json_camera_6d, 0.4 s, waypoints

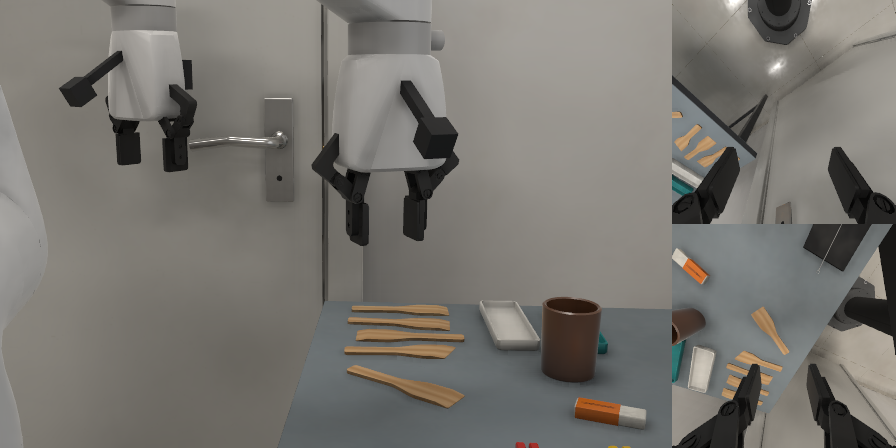R 48 -6 702, 0 98 20, -93 7 -35, 49. L -227 -81 909, 0 98 20, -75 -13 65, 89. Camera 318, 0 -98 -20
{"right": {"position": [0.048, -0.006, 0.702], "rotation": [0.356, 0.183, -0.917, -0.935, 0.069, -0.349], "gripper": 0.049}, "left": {"position": [-0.227, -0.081, 0.909], "rotation": [-0.663, 0.154, -0.733, -0.749, -0.134, 0.649], "gripper": 0.089}}

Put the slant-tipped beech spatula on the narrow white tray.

{"right": {"position": [0.045, 0.028, 0.764], "rotation": [0.762, 0.136, -0.633, -0.647, 0.156, -0.746], "gripper": 0.038}, "left": {"position": [-0.227, -0.081, 0.909], "rotation": [-0.662, 0.153, -0.733, -0.749, -0.134, 0.649], "gripper": 0.089}}
